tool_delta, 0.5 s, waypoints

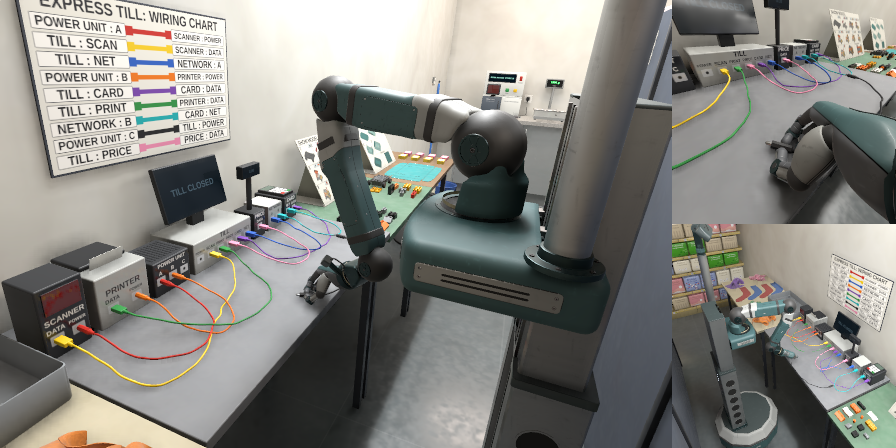R -52 546 896, -63 77 -8, -12 0 99, 1, tips 18 35 106, 19 56 107, 7 45 62. Base. Camera 1343, 2 36 93, 100 -5 0

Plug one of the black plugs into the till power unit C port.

R509500489500500500499t504528480i506475480m500499502 B500500500
